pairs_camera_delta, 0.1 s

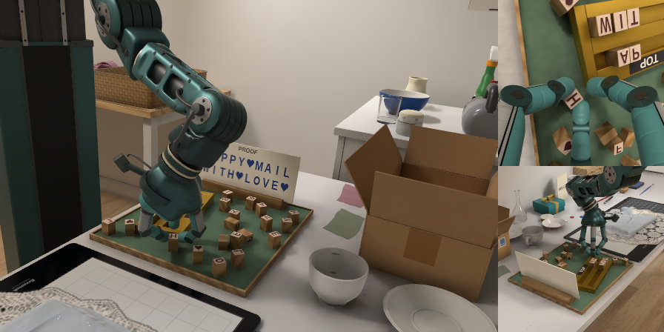R -129 110 709, -12 66 74, 83 -35 44, 17, tips 0 -17 153, 13 8 153, -16 9 153. Base. Camera 399, 8 -94 -35

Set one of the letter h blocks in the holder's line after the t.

position x=+0 y=-1 z=-2 rotation rx=-0.1 ry=+0.0 rz=+0.0 grip=-17 thumb thumb_x=+0 thumb_y=+3 thumb_z=-2 index index_x=-4 index_y=-3 index_z=-3 middle middle_x=+6 middle_y=-3 middle_z=-3 | base forward=+0 left=+0 turn_left=+0.0
